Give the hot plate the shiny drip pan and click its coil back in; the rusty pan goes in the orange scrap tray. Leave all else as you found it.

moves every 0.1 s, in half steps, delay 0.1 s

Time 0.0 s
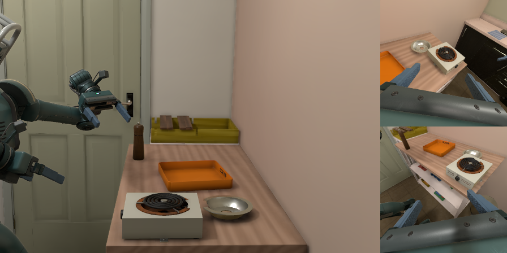C513 R413606539553556563582485444110e336630485 L446584615560552440429501430110e405601708

hold
B505499498
B516496494
B531492490
B543489486
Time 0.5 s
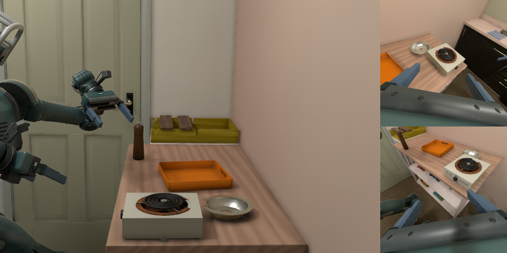C513 R416606537554556563581485443110e338630484 L450584613560552439428501431110e408601707

B551487483
B553487482
B549488483
B540490486
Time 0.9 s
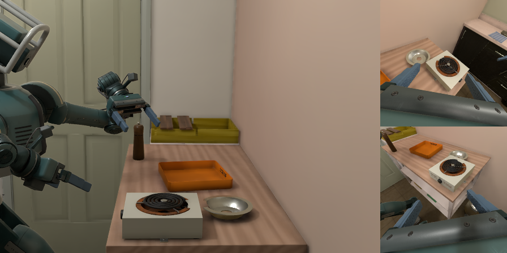C513 R435607525557556560578485439110e353630477 L472584600556552436424501434110e434601697

B527493490
B511497496
hold
hold
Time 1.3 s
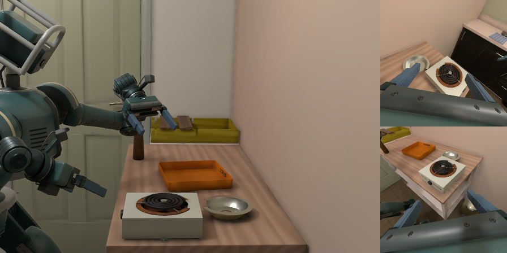C513 R443607520558556559577485438110e362630472 L482584593555553435423501436110e450601689

hold
hold
hold
R527498504499508503460 L503522486503508503460
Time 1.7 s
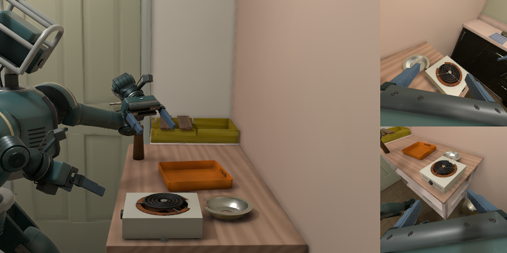C513 R442606520558556559577485438110e361630473 L481584594555552435423501436110e449601690

R554498513498518507460 L506546472509516507460
R564500520497524510460 L511558468512522508460
R565500524497528508468 L511558468512524508460
R565498524498528507500e571432462 L514552471512524508460
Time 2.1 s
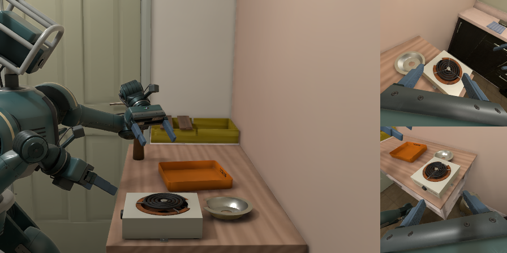C513 R453606524562561549569488428086e368621465 L483593588544559432415501447088e450604687

R561502524498528507500e590470489 L517542476514524508460
R559504524499528509500e608514518 L520534484513522506467
R560508535502528510500e620526539 L524528489513524506500
R565516546500532511500e626518550 L532526494517528506500
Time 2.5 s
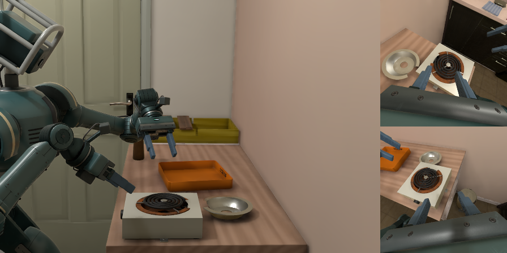C513 R466607530567566535553491416068e387614462 L487602583528568432407501463052e452605682

R565524556500536511500e626514565 L540522498519530505500
R560528567502536512500 L540518499519532505500
R553532572502536512500e604506582 L537514501519528504500
R552536574502536512500e592482572 L530512501515522501500
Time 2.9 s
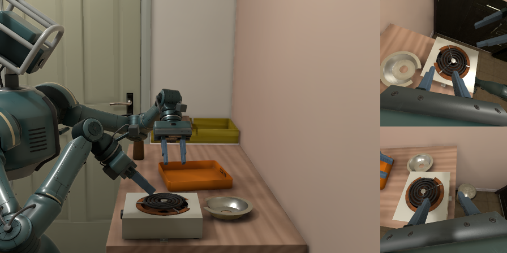C513 R478611541568571520533495406068e414618477 L495606583511577437402500482042e457602675

R546534568504532509500e575468557 L520508501509514501500
R534526554505526507500e555470543 L509502501504506500500
R522518534504518505500e535478529 L503500501502502499500
R510508515
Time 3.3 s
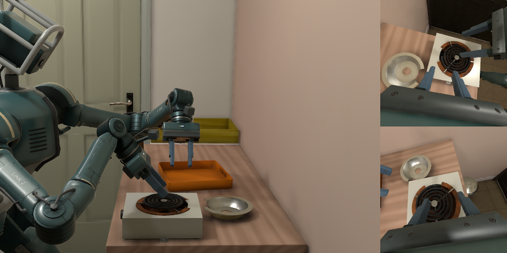C513 R488619557565576504508499400068e431613491 L499608583503582443400499495042e460599669

L500500500
hold
hold
R501518502e496496491
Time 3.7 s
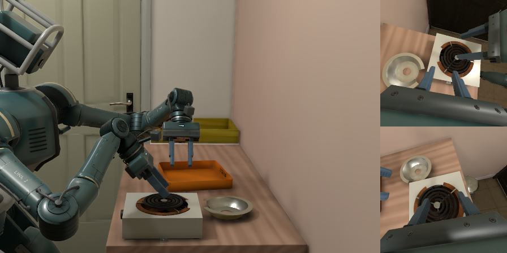C513 R489619558564576504506500400068e432612492 L499608583503582443400500495042e460599669

R501534504e494490485
R501536502
R501530502500498500500
R500522500
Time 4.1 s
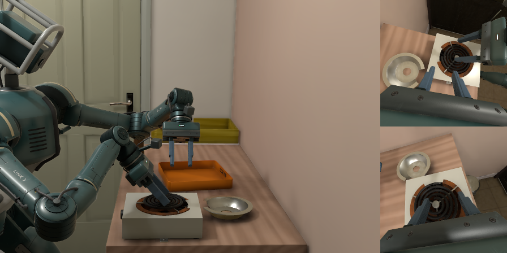C513 R489625559564576504506500400068e431611490 L499608583503582443400500494042e460599669

R500514500
hold
R500502500
R500502500501500502460
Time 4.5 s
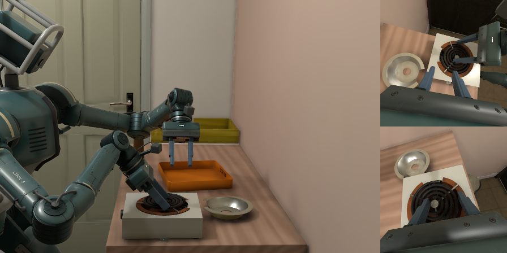C513 R489628559564576504507500400068e430613490 L499608583503582443400500494042e460599669

R500502500501500502460
R499502498500500500460
R499502498500500500490
R499502498498500501490
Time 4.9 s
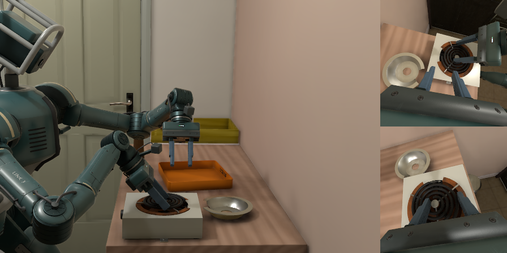C513 R489628559564576505507500400065e430613490 L499608583503582443400500494042e460599669

R499502498498500501490
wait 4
R490506497
R480508497
R469510497
R460508496
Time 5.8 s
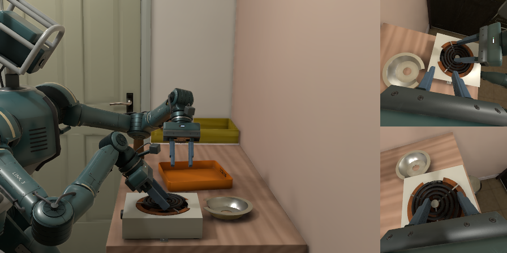C513 R489628559567574505507501400065e430614489 L500608583503582443400500494042e460599670

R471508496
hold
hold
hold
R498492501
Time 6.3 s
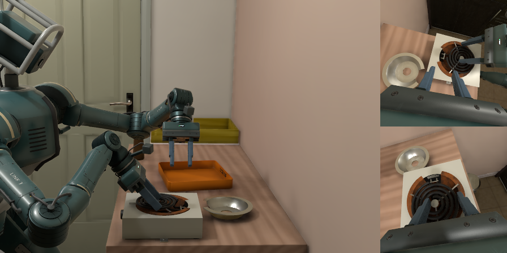C513 R484628558565576505507500400065e428614488 L499608583503582443400500494042e460599669

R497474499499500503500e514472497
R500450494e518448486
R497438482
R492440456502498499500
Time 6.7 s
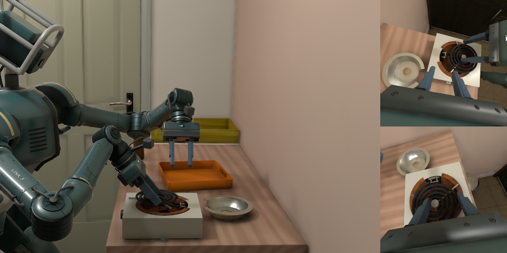C513 R484623558564577504507500400065e431608487 L499608583503582443400500494042e460599669

R489448432
R485456418500498500500
R484462414500496500500 L499502498
R485466416 L497514486
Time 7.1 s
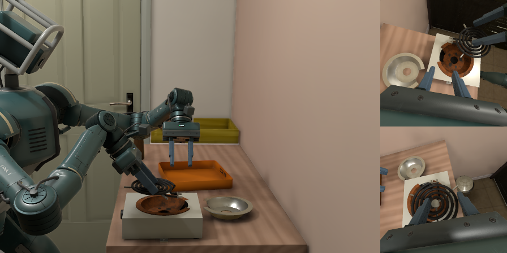C513 R482612544564577505509500400065e424602476 L499608583503582443400500494042e460599669

R485470418500498500500 L492526469
R489476433500498500500 L488538453
R493482453499498498500 L484548442
R497490475 L485552439
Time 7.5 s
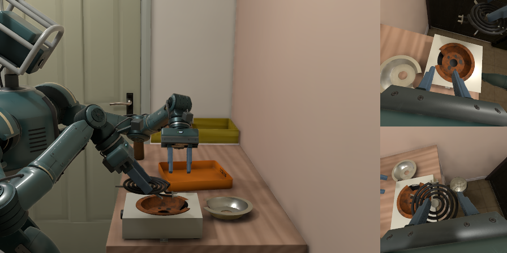C513 R479605527564577507511500401065e410597465 L498613577503582443400500495042e461601666

R499496492500500500500 L487548443
R500500500 L489538455
L491528467
L495514482
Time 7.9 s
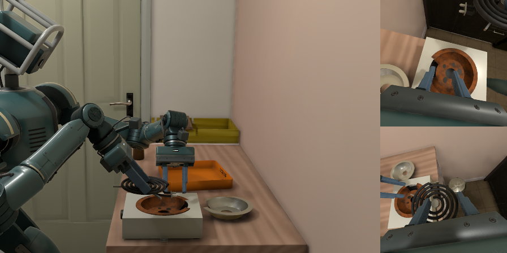C513 R479604524564577507512500401065e407596463 L495623565503582443400500494042e461606658

hold
L500500500
hold
L500502500
L504516499
